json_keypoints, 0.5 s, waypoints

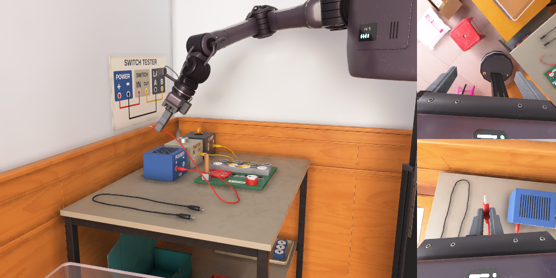R 546 -444 200, 49 -26 -83, -47 -88 -1, 11. L 487 202 522, 0 0 -100, 0 -100 0, 110. Base. Camera 814 724 413, -34 -92 -21, -94 34 0
{"right": {"points": [486.8, -413.5, 300.5, 553.0, -430.6, 200.6, 538.3, -457.8, 200.3]}, "left": {"points": [487.5, 201.7, 642.5, 487.1, 136.8, 522.4, 487.2, 266.8, 522.5]}, "base": [0.0, 0.0, 0.000]}

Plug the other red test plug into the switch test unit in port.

{"right": {"points": [365.8, -512.0, 300.8, 421.6, -546.4, 199.8, 409.8, -562.5, 200.8]}, "left": {"points": [487.2, 202.0, 642.6, 486.8, 137.1, 522.6, 486.9, 267.1, 522.6]}, "base": [0.0, 0.1, 0.000]}
